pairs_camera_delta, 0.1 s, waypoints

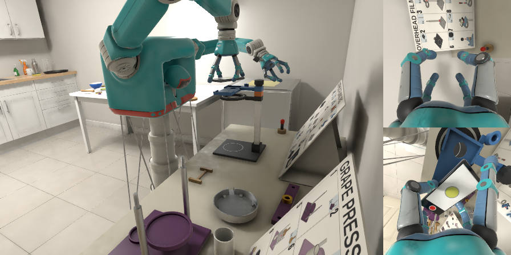R 125 -178 843, 5 94 33, 60 23 -76, 51, tips 0 -31 122, 83 0 119, 0 34 122, -79 0 121. L 413 -241 1097, 44 77 -46, -86 50 2, 56, tips 0 34 123, 35 0 123, 0 -35 123, -35 0 123. Base. Camera 441, -6 -94 -34

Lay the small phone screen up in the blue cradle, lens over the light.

R: position x=+10 y=+3 z=+20 rotation rx=-0.9 ry=-12.4 rz=-4.3 grip=-14 thumb thumb_x=+0 thumb_y=+31 thumb_z=-17 index index_x=+2 index_y=+0 index_z=-2 middle middle_x=+0 middle_y=-46 middle_z=-29 ring ring_x=+0 ring_y=+0 ring_z=+0 | L: position x=-1 y=+0 z=+0 rotation rx=+0.2 ry=+0.0 rz=+0.0 grip=+1 thumb thumb_x=+0 thumb_y=-1 thumb_z=+0 index index_x=+0 index_y=+0 index_z=+0 middle middle_x=+0 middle_y=+0 middle_z=+0 ring ring_x=+0 ring_y=+0 ring_z=+0 | base forward=+0 left=+0 turn_left=+0.0
